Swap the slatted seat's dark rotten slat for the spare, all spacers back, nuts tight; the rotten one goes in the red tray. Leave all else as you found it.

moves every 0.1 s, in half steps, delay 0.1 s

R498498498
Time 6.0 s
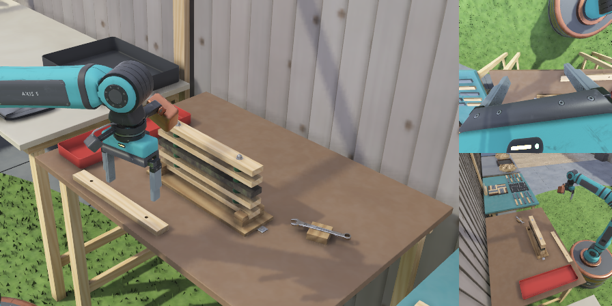C531 R454681509500600500416500553110

R507498505
R520500513
R544502528500504500500
R571506545500510500500
R595510559500516500500
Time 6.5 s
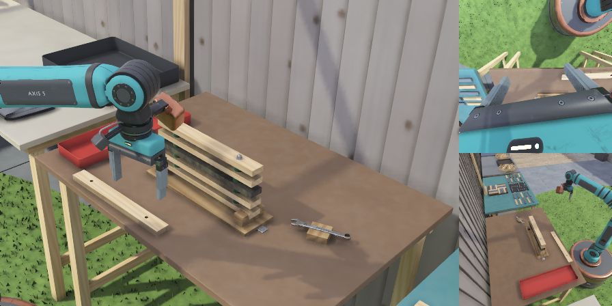C531 R458681512500600500416500554110

R610512567500522500500
R617512572500524498500
R619512574502526498460
R619510574502526498460
R619512574502526500464
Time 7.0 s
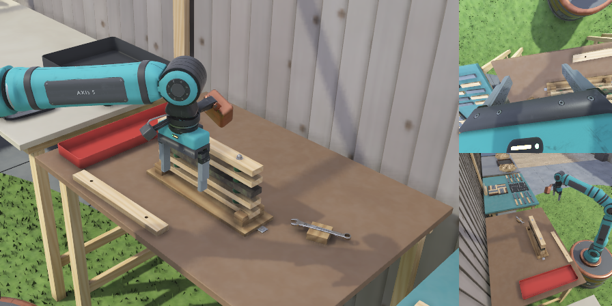C531 R482684526500600499426500567091

R619512574500524500500
R619512574500524500500
R619512574500524498500
R619512574502526498500
R615512571502524498500
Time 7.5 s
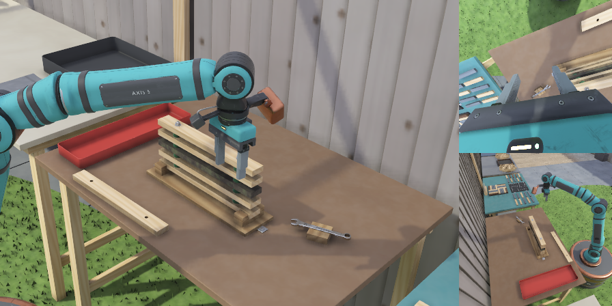C531 R510687542500600500441500581066

R606510568502522500500
R588508554500516500500
R564504541
R542502526500504498500
R525498517
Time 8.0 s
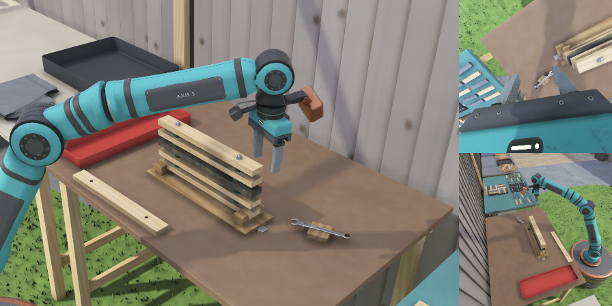C531 R528689553500600500450500587066

R516500510
R509498507
hold
hold
hold
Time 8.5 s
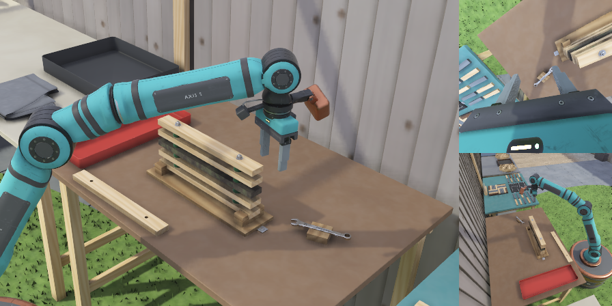C531 R531689555500600500450500587066

hold
hold
hold
R494494499
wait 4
R505508505500502500500
R516524514500506500500
R534550526500518500500
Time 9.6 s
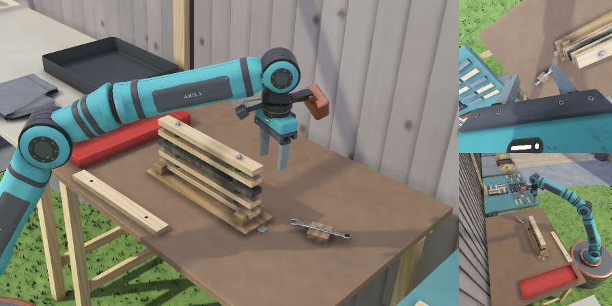C531 R531690555500600500450500587066

R549572536500530500500
R561590544500542500500
R565598549500550500463
R568604553500556500500
R570604555500558500500
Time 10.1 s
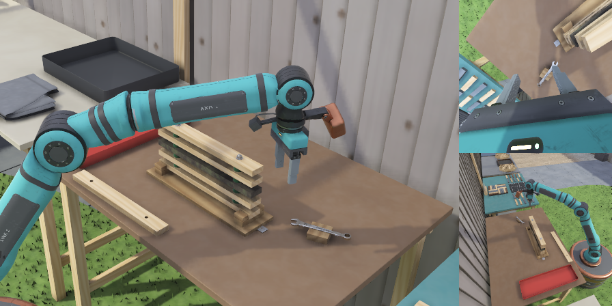C531 R543706563500600500474500596054

R570604553500558500500
R570604553500558498500
R568606553500556498500
R566606551500556498500
R559602544500550500500
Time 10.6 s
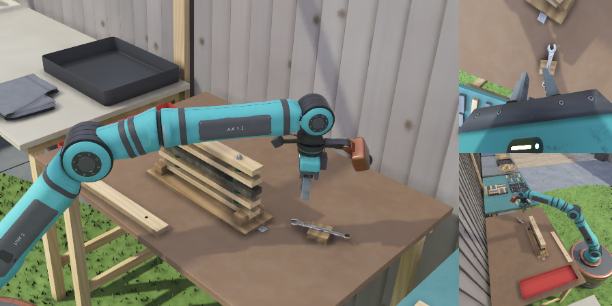C531 R556726573500600500511500599029

R549594536500544500500
R534574526500530500500
R521554517
R509534509
R503522504
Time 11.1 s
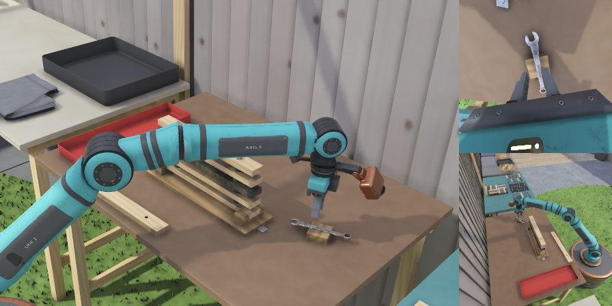C531 R567746580499600500539500592029

R498512500
R498506498
hold
hold
hold
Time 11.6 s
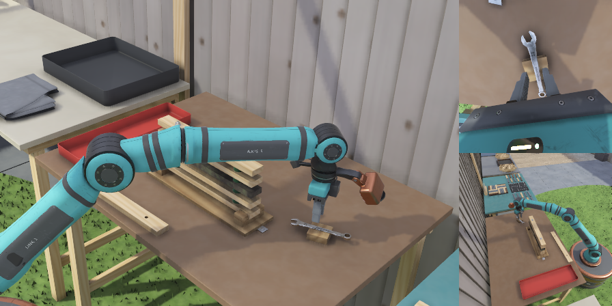C531 R567749581499600500539500592029

hold
R498512500
R498530500500502498500
R498542500
R498542500
R498532500
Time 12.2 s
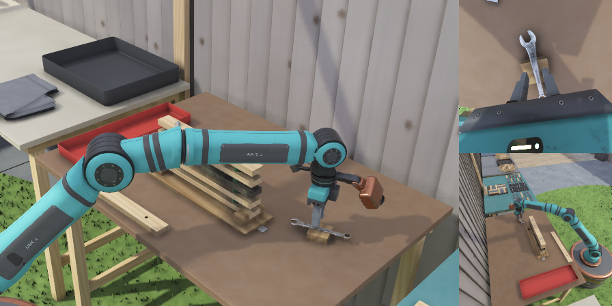C531 R567753581500600500540500592029

R498524500
R498514500
R496508499
hold
hold
